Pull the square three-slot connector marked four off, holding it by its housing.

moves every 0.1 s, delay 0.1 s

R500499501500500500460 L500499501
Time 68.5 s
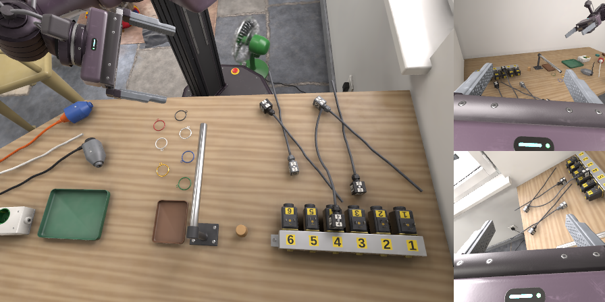C566 R463583333587550503482538409110e362590381 L567577398450507414413499550110e569619507

R504501498500502501460
R510505493500504502460
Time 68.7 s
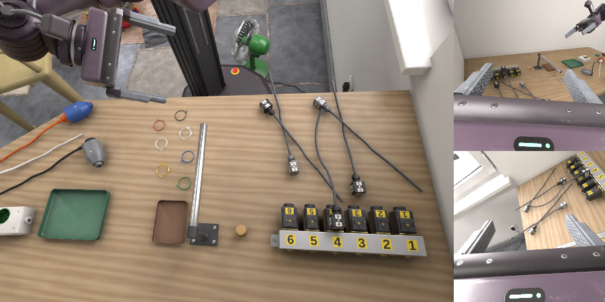C566 R464583332587550503481538409110e362590381 L567577397450507414413499550110e569618507

R519511487501508504500 L499500501
R528516480502512506460
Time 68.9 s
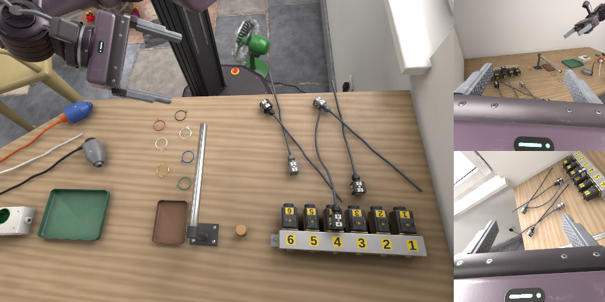C566 R467585330585552500477537410092e362590380 L567577398450507414413499550110e569618507

R533519475502514507462
R535520474502516507500
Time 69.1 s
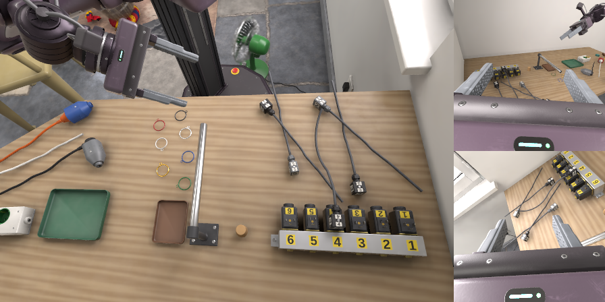C566 R474589325582556493467537413063e364587374 L567577397450507414413499550110e569618507

R536520473501517507500e522489455
R536520473501516507500
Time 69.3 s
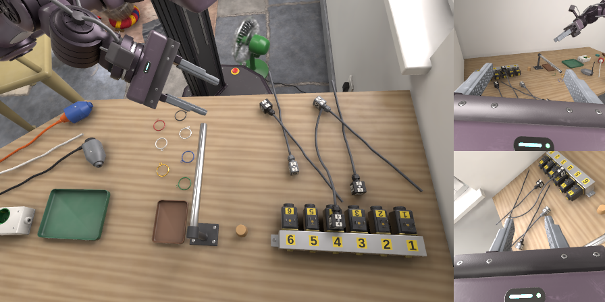C566 R482594319577561484454536419046e368584366 L567577397450507414413499550110e569619507

R536520473502516507500
R535521474502516508500
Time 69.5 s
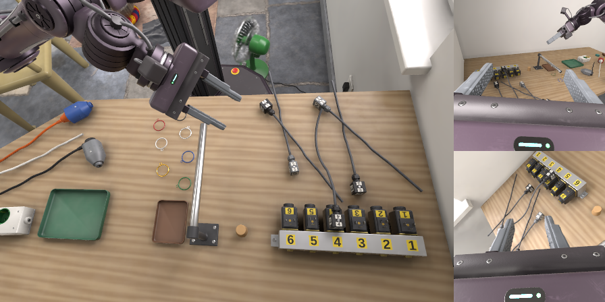C566 R491599314572566476443534425046e374582356 L567577397450507414413499550110e569619507

R535520474501516508500
R535520474501517508500
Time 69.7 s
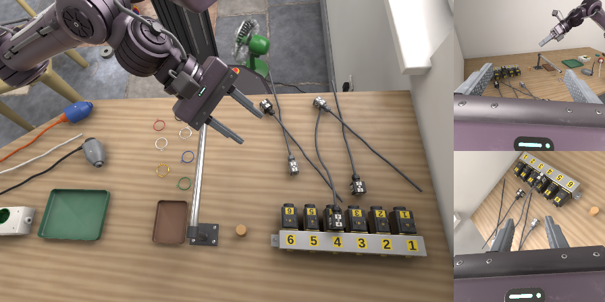C566 R499603308564570469433532433046e384581346 L567577397450507414413499550110e569619507

R535520474502517508500e561500464
R535520475502516507500e562496471
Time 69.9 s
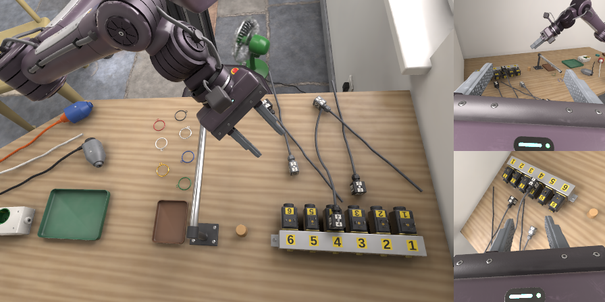C566 R507608302555574462423528443046e397581337 L567577397450507414413499550110e569619507

R535520475501516507500e560490479
R535520475501515508500e562483485
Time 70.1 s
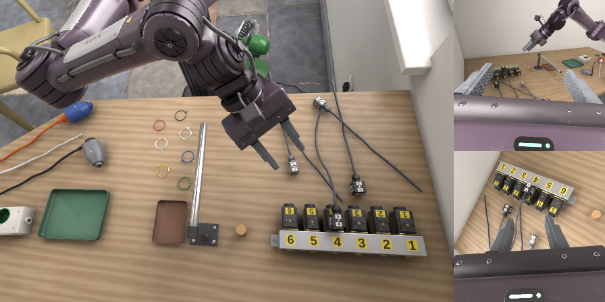C566 R515613297546578458415525453046e410580331 L567577397450507414413499550110e569618507

R535520474501515507500e563479491
R535523474501515507500e564478498
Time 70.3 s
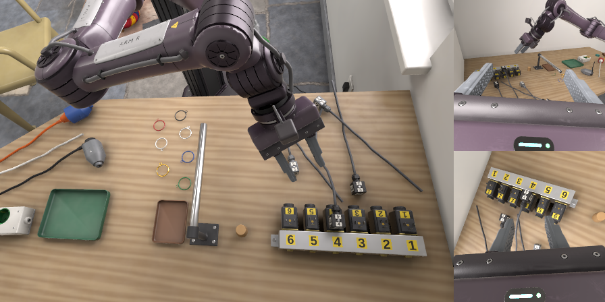C566 R524618291537581454409520463046e423577328 L567577397450507414413499550110e569619507

R532525474501515507500e567482504
R527525475501515507500e567490510
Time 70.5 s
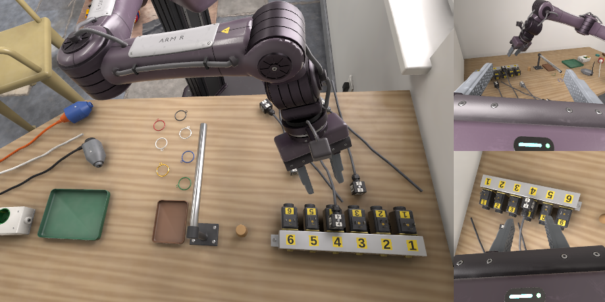C566 R532624286527583451405515473046e437572328 L567577397450507414413499550110e569618507

R521526478501516507500 L499499502
R515527483502516507500
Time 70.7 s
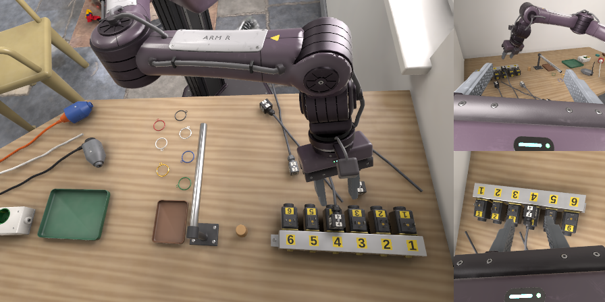C566 R538630280516585450402510485046e451569331 L567577397450507414413499550110e569619507

R507525488502514507500e559508525
R501519493501511505500
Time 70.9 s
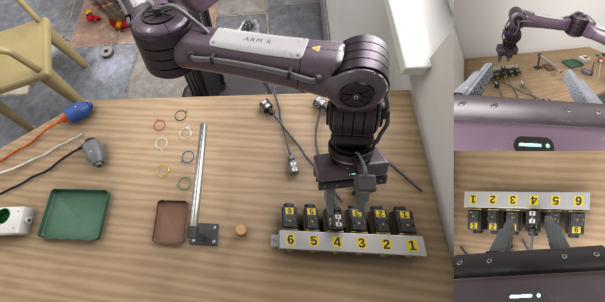C566 R541636277505587450400504497046e465571335 L568577398450507414413499550110e569619508

R499509496499507503500 L498499501
hold
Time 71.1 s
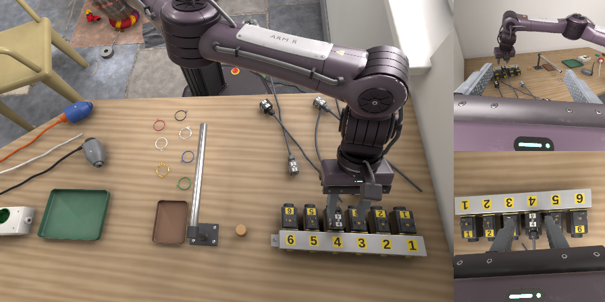C566 R542640275498587450400501504046e475572340 L568577398450507414413499550110e569619508

R497500501500501500500
R498499501
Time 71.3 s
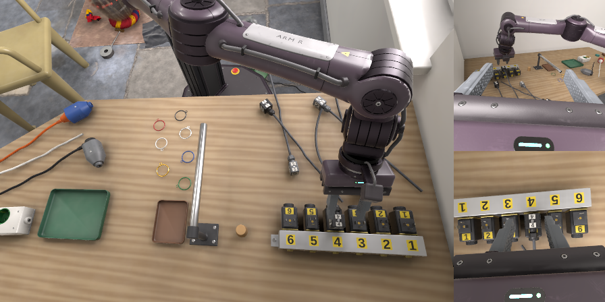C566 R541640275497587450400500506046e477573342 L567577398450507414413499550110e569619508

hold
hold
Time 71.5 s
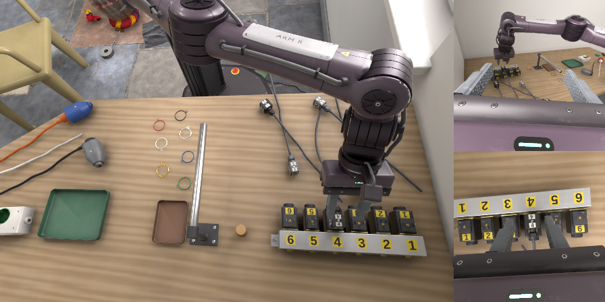C566 R542640275497587450400500506046e478573342 L567577398450507414413499550110e569619508

R497505500
R496513499
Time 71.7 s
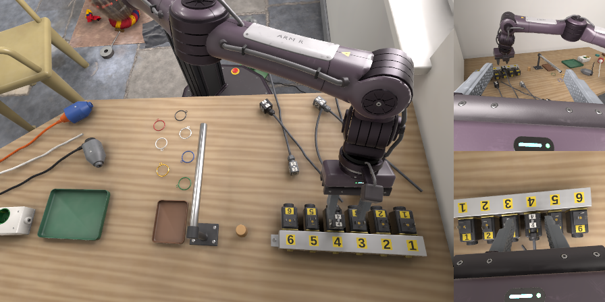C566 R542640275497587450400500506046e478573342 L567577398450507414413499550110e569619508

R495520498
R495523497500500500460
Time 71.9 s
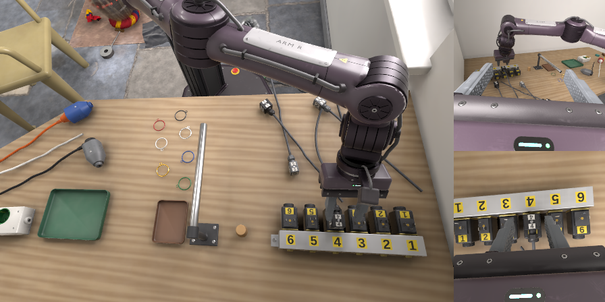C566 R541644274497587450400500506046e478575342 L567577398450507414413499550110e569619508

R496520497500500500460
R497515498500500500460
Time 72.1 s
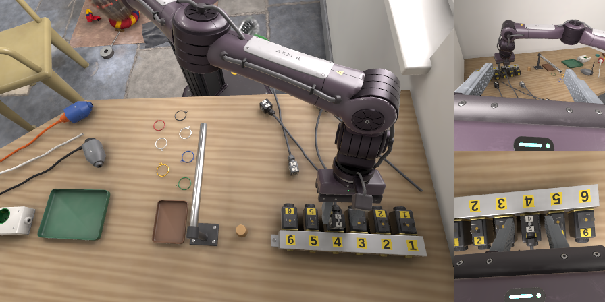C566 R540649273497587450400500506046e478578342 L567577398450507414413499550110e569619508

R498509499
R498503501500500499465
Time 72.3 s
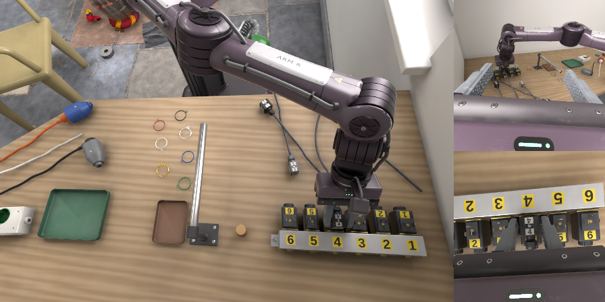C566 R540652273496587450400499506029e478580342 L567577398450507414413499550110e569619508

R498501501
R498501501500500500500
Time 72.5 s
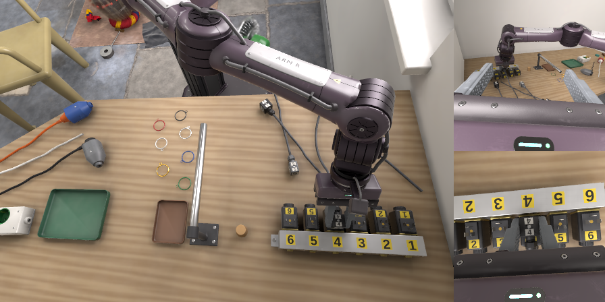C566 R540652273497587450400500506027e478580342 L567577398450507414413499550110e569619508

hold
hold
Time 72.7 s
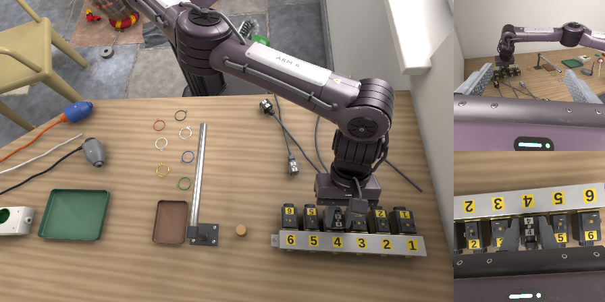C566 R540652273497586450400500506027e478580342 L567577398450507414413499550110e569619508

R498497501
R498493501
R498488501
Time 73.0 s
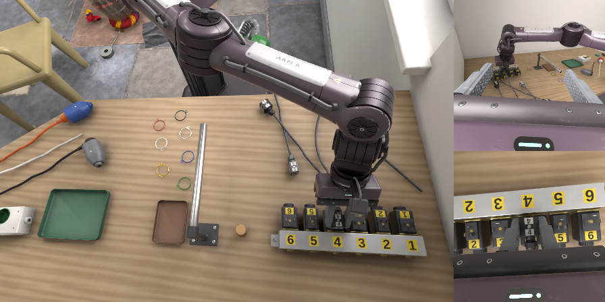C566 R540652273497587450400500506027e478580342 L567577398450507414413499550110e569619508

R498484501
R498479501
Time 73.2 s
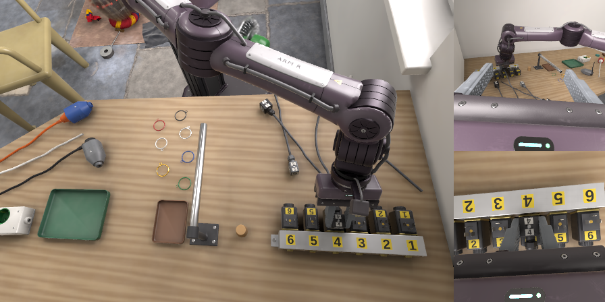C566 R540652273496587451400499506027e478580342 L568578397450507414413499550110e569619508

R498477501
R498481502
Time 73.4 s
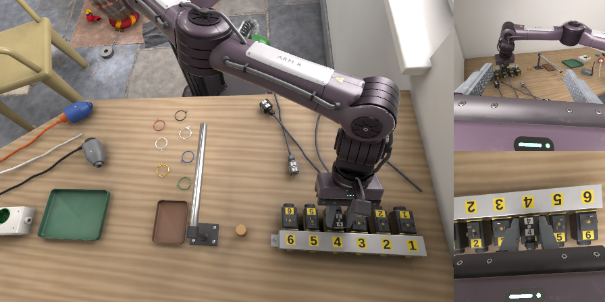C566 R540649272497587451400500506027e478578342 L568577397450507414413499550110e569619508

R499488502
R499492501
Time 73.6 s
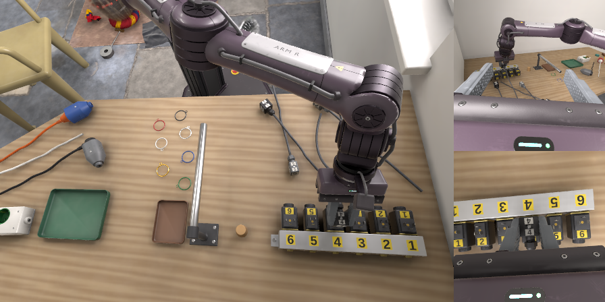C566 R540644273497586450400500506027e477576342 L567577398450507414413499550110e569619508

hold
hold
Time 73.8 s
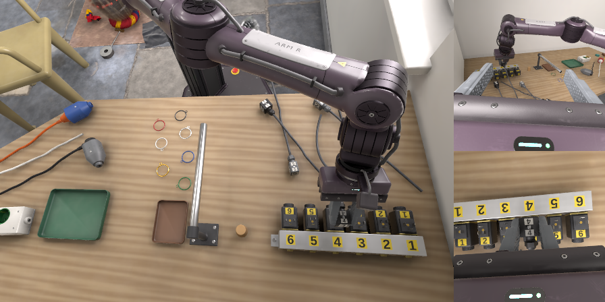C566 R540642273497587450400500506027e478575342 L568577398450507414413499550110e569619508

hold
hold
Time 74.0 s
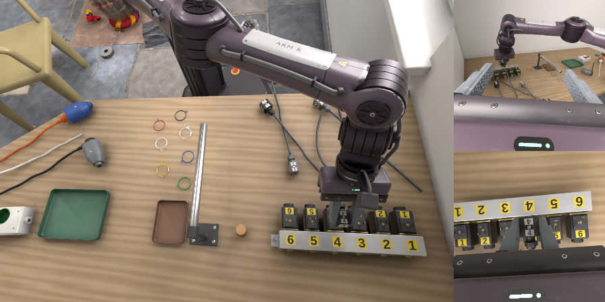C566 R540642273497587450400500506027e478575342 L567577398450507414413499550110e569619508

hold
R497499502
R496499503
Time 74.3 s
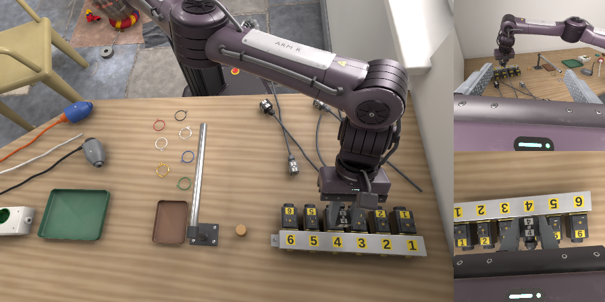C566 R540642273497587450400500506027e478575342 L567577398450507414413499550110e569619508

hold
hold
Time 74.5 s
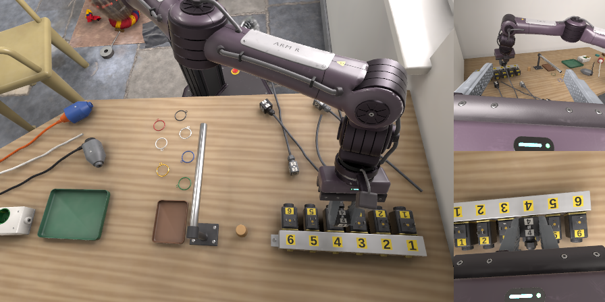C566 R540642273497587450400500506027e476575341 L567577398450507414413499550110e569619508

hold
R493500507502497500500
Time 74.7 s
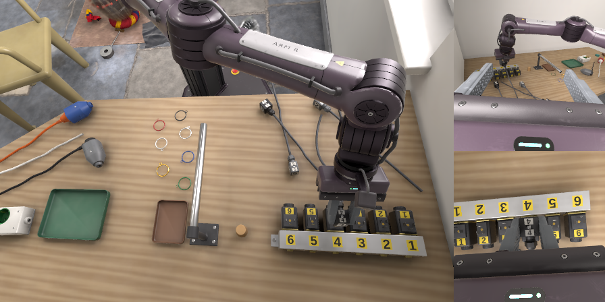C566 R540642273497587450400500506027e476575341 L567577398450507414413499550110e569619508

R488500514504495500500
R484499522505494499500
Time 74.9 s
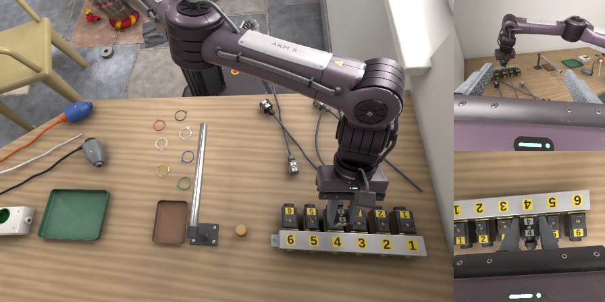C566 R538643275498587452400499503027e471573338 L568577398450507414413499550110e569619508

R483500530506493499500e469490487
R487505536504495500500e477485494
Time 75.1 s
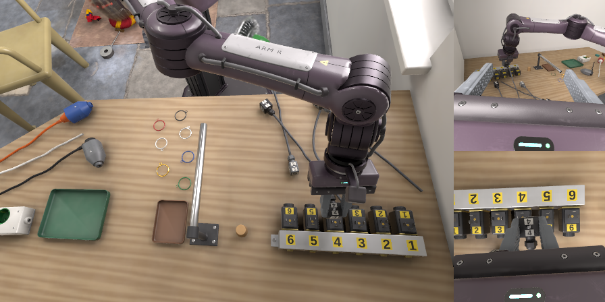C566 R536642278500589454400500500027e467573336 L567577398450507414413499550110e569619508

R492513537e490488499
R496525526e500500500
